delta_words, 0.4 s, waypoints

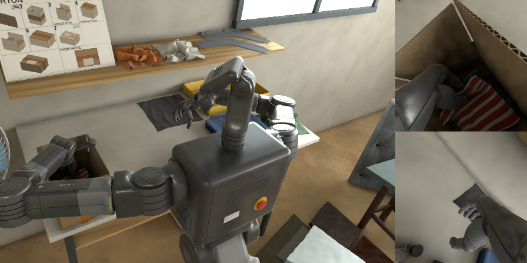R 21 872 1227, 0 100 0, -75 0 66, 57, tips 15 11 124, 21 83 125, 4 83 125, -13 84 121, -28 86 110. L -378 938 900, 15 98 -11, 52 -18 -84, 1, tips 14 -36 125, 22 -52 126, 4 -52 126, -13 -47 122, -28 -49 109. Base. Camera 1805, 6 60 80, 99 -10 0

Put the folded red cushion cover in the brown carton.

R right 0 tipaway 0 close 1t500501500i500499500m500500500r500500500l500500500 L left 1 down 7 away 1 tipaway 2 tipleft 1 close 1t504475490i497514494m500506497r500501500l500499500 B500500500
